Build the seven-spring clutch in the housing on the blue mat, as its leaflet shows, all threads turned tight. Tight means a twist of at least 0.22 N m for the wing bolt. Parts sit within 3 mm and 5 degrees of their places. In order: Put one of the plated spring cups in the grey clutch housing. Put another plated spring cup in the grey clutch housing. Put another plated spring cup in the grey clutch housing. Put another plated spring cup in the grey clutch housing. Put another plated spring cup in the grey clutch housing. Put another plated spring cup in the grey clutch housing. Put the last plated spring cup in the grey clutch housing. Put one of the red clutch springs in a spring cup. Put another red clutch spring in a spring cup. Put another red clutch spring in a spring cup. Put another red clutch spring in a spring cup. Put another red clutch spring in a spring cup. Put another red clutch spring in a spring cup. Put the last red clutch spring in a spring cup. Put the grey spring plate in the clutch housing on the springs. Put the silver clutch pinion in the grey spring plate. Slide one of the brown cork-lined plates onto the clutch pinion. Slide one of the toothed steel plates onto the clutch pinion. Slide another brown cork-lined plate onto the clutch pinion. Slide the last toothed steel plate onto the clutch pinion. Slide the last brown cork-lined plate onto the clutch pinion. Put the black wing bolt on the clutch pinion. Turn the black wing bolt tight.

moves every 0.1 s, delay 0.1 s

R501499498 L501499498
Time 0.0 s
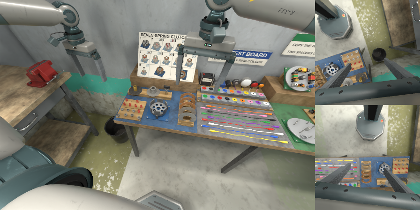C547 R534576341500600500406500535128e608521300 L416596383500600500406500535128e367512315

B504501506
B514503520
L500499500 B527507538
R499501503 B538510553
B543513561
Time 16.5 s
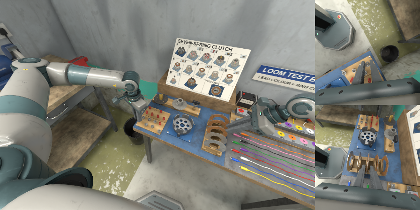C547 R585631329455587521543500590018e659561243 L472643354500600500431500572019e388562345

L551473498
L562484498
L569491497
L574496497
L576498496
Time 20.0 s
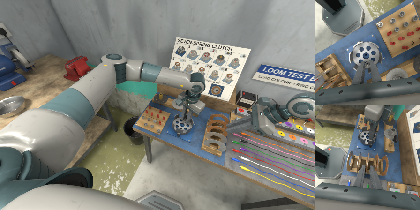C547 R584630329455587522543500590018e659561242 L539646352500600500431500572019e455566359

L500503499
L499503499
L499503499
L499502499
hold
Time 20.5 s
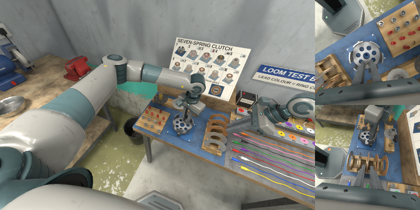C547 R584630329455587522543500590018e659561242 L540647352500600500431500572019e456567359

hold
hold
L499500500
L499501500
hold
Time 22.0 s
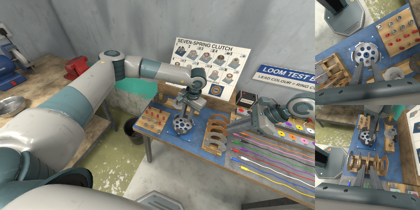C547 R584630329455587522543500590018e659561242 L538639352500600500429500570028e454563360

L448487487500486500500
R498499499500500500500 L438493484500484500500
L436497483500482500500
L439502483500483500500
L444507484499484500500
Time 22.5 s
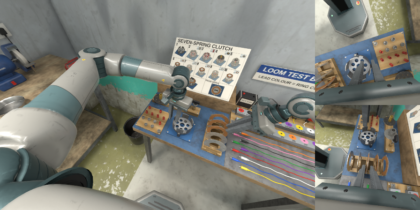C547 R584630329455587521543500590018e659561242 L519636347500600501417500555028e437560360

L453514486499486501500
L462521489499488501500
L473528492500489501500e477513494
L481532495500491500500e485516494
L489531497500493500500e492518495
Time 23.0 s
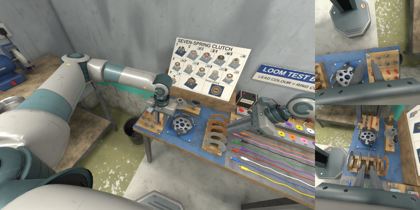C547 R585630329455587521543500590018e659561242 L503642343500600500408500540028e421564358

L494527498e497518496
L498518498e500512498
L499510499500499500500
hold
hold
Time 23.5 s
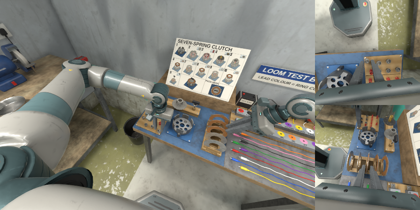C547 R585631329455587521543500590018e659561242 L501652342500600500406500535028e419570356

hold
hold
hold
hold
hold
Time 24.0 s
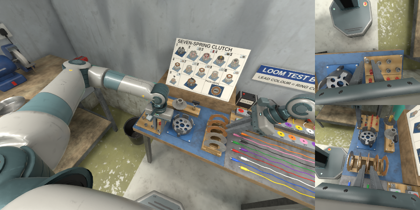C547 R584631329455587521543500590018e659561242 L501652342500600500406500535028e419570356

L500499499
hold
hold
L500503499
L500506499
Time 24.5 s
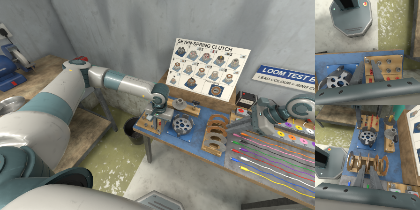C547 R584631329455587521543500590018e659561242 L502652342500600500406500535028e419570356

L500510499
L500511499
hold
hold
L499501499
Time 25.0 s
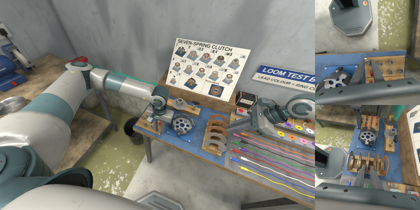C547 R584631329455587521543500590018e659561242 L502655342500600500406500535028e419572356

L499500499500500500482
hold
hold
hold
L499498499
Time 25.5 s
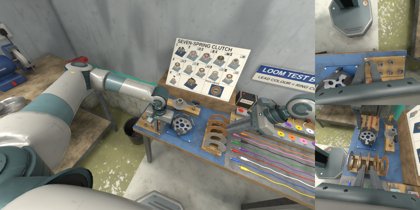C547 R584631329455587521543500590018e659562242 L502656342500600500406500535019e419573356

L499492499
L500483499
L501471499
L504461499
L509457499
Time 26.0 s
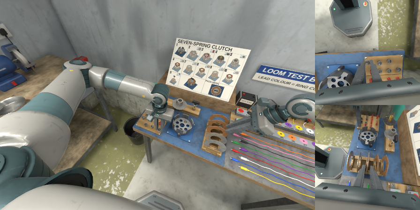C547 R584631329455587521543500590018e659561242 L502651342500600500406500535019e419571356

L515459499
L523465498
L530472498
L540480498
L548488498
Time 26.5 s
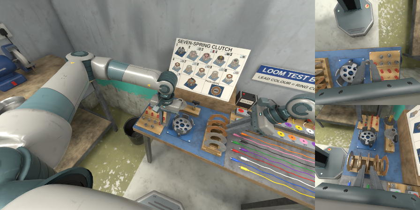C547 R585631329455587521543500590018e659561242 L510637342500600500406500535019e425563359

L553497497e555499505
L554505497e557504502
L546513497e548508500
L535520498501500499500
L521525498
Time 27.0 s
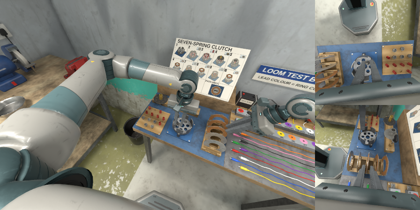C547 R584631329455587521543500590018e659561242 L529637341499600499406499535019e445562360

L510526499
L503522499
L500516499
hold
hold
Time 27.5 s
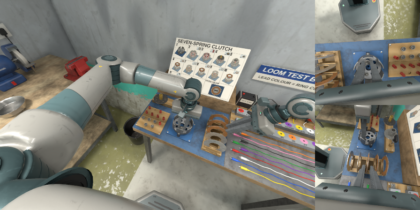C547 R584631329455587521543500590018e659561242 L533646341500600500406500535019e450568360

hold
hold
hold
hold
hold
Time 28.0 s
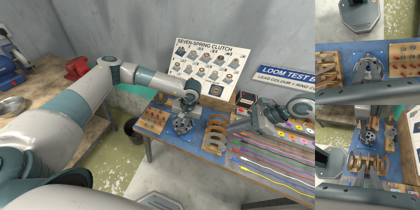C547 R584631329455587521543500590018e659561242 L533646341500600500406500535019e450568360

L498499500
hold
hold
hold
L499500500
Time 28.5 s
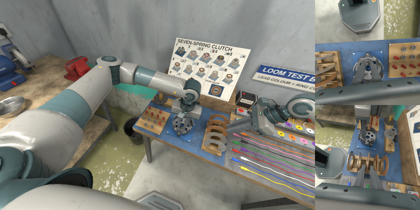C547 R584631329455587521543500590018e659561242 L532646341500600500406500535019e450568360

L499502500
L499503500
L499504499
L499503499
L499502499
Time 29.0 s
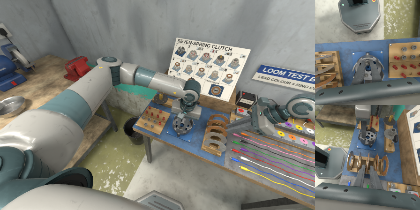C547 R584631329455587521543500590018e659561242 L532647341500600500406500535019e450569359

hold
hold
hold
L499501500
L499502500
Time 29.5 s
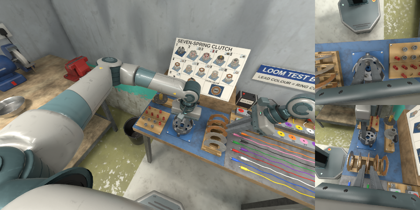C547 R584631329455587521543500590018e659561242 L532648341500600500406500535019e450569359

hold
L499501499500500500510
L499500499500500500506
hold
hold
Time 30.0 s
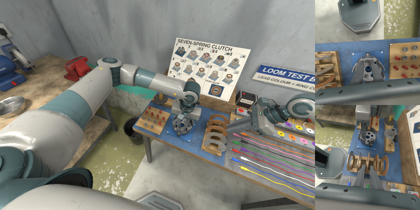C547 R584631329455587521543500590018e659561242 L532649341500600500406500535025e450570359

L499498499
L499492499
L499485500
L498476500500499500500
L495470500500497500503
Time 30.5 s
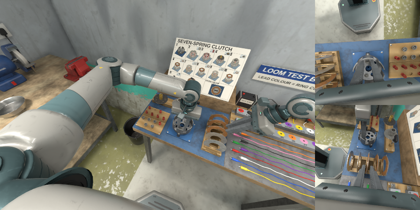C547 R584631329455587521543500590018e659561242 L532646341500600500406500535025e450569359

L485471501500494500500
L473474504500490500500
L457481507500486500500
L444488509500482500500
L436493511500480500500
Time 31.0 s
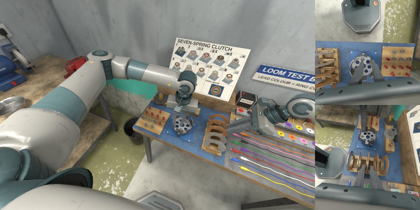C547 R584631329455586521543500590018e658561242 L524637343500600500403500524028e443563360

L433497511500479500500
L436502510500480500500
L442507509499481500500e441500487
L451514507499483500500e453503487
L460520506499485501500e462508488
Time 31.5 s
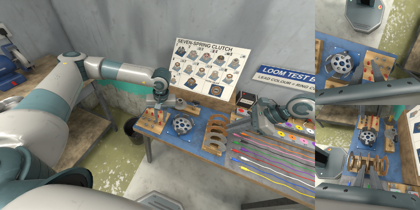C547 R584631329455587521543500590018e659561242 L501637347501600500400501498028e419563357

L471528504500487501500
L480532502500488501500
L488532501
L494527500500494500500
L497518500
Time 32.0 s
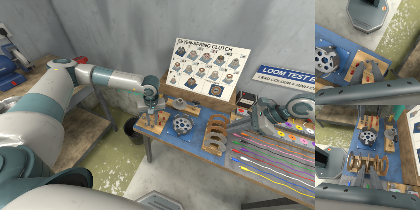C547 R585631329455587521543500590018e659561242 L492648348500600499402500482028e408567353

L499510499
L499504499501500500500
hold
hold
hold
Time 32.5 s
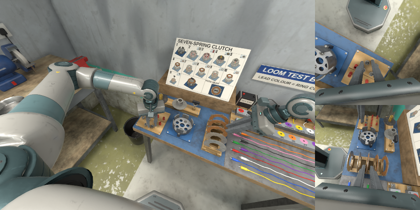C547 R584631329455587521543500590018e659561242 L491652348500600500402500481028e407570353

hold
hold
L500499499
hold
hold
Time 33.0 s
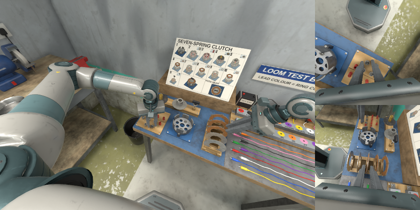C547 R585631329455587521543500590018e659561242 L491652348500600500402500481028e408570353

L501502499
L501506498
L501510498
L501511498
hold
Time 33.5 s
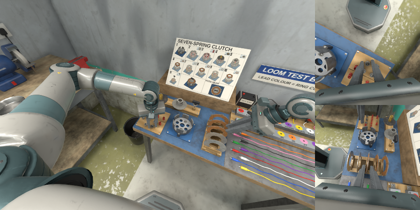C547 R585631329455587521543500590018e659561242 L492654348500600500402500481028e408571353

L500504499
hold
L499500499500500500481
hold
hold
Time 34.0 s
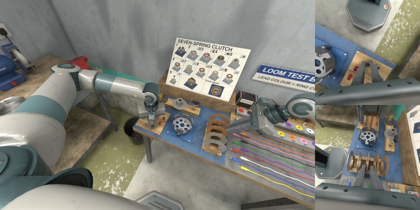C547 R584631329455587521543500590018e659561242 L492655348500600500402500481019e408573353

hold
L500498499
L500493499
L500484499
L501472500
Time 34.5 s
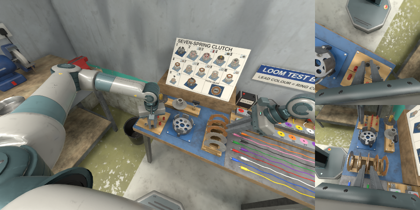C547 R585631329455587521543500590018e659561242 L492655348500600500402500481019e409572353

L503462500500501500500
L509458501500502500500
L516459502500503500500e516475509
L524464503500503500500e526478511
L532471504500503500500
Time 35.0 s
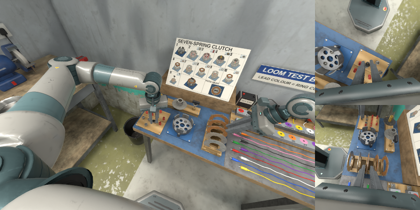C547 R585631329455587521543500590018e659561242 L495641349500600500401500483019e410566354

L540480505500503500500
L548487506500503500500
L556493507500503500500
L563497508500504499500
L565502508500504499500
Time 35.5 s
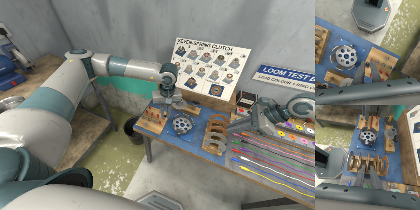C547 R584630329455587521543500590018e659561242 L512634351499600500401499487019e425561359

L562507508501504499500
L551514507
L537520505
L522525503
L510526501
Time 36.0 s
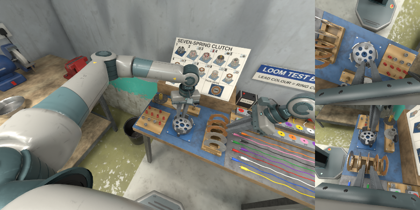C547 R584630329455587521543500590018e658561242 L532639354499600500400499491019e447564360

L503522500
L500515499
L500508499
L499503499500500500500
hold
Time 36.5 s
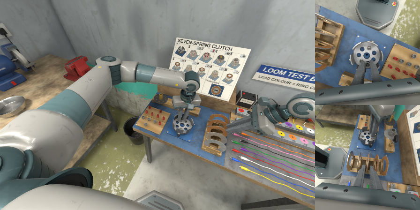C547 R584630329455587521543500590018e659561242 L534646354500600500400500491019e450568359

hold
hold
hold
L498499500
hold
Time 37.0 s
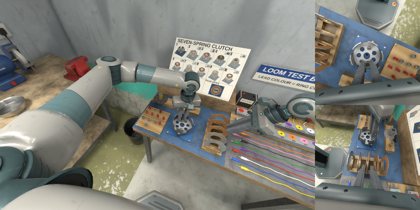C547 R584630329455587521543500590018e659561242 L534646354500600500400500491019e450569359

hold
hold
L499500499
L499502499
L499503499
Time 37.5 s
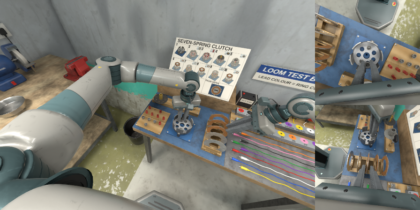C547 R584630329455587521543500590018e659561242 L534646354500600500400500491019e449568359

L499504499
L499503500
hold
hold
hold
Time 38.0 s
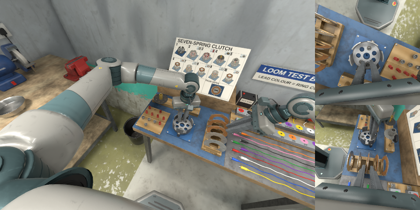C547 R584630329455587521543500590018e659561242 L534647354500600500400500491019e450569359

L498499499
L498498499
L498499499
hold
L499500499
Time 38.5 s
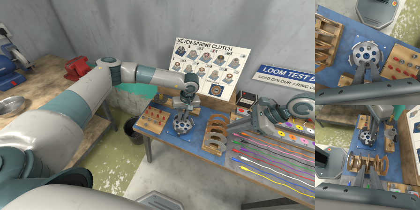C547 R584630329455587521543500590018e659561242 L534647354500600500400500491019e449569359

hold
hold
hold
L499501499
L499502499
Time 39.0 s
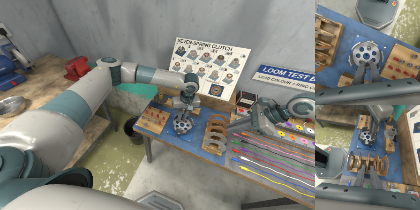C547 R584630329455587521543500590018e659561242 L534647354500600500400500491019e449569359

hold
L499501500500500500510
L499500500500500500506
hold
hold
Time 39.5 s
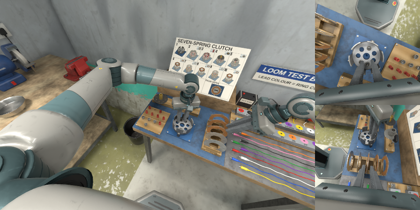C547 R584630329455587521543500590018e659561242 L534648354500600500400500491025e450570359

L499498499
L499493499
L499485499
L498476499500499500500
L495470500500498500503
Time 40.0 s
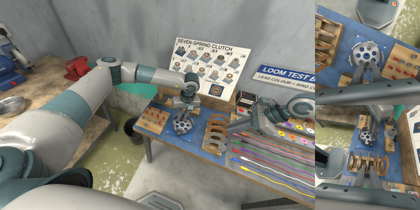C547 R584630329455587521543500590018e659561242 L534646354500600500400500491025e450569359

L487470501500495500500
L476474502500492500500
L460481504500489500500
L446488506500486500500
L437493506500484500500e439494496
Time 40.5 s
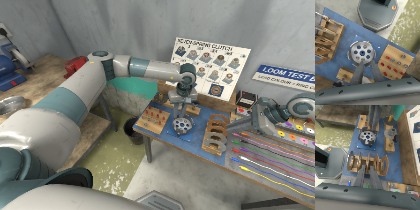C547 R584630329455586521543500590018e659561242 L527637355500600500402500482028e444564360

L434497506500482500500e437495493
L438502506500483500500
L443508505499484500500
L452515504499486500500
L461521503500488500500
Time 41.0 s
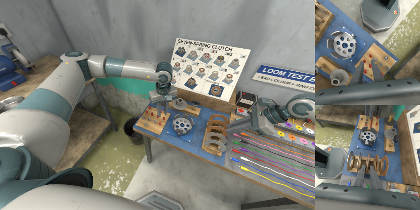C547 R585631329455587522543500590018e659561242 L504637358500600500408500461028e421563358

L472527502500489500500
L481531501500490501500
L489531500
L494527500500495500500
L497518500500498500500
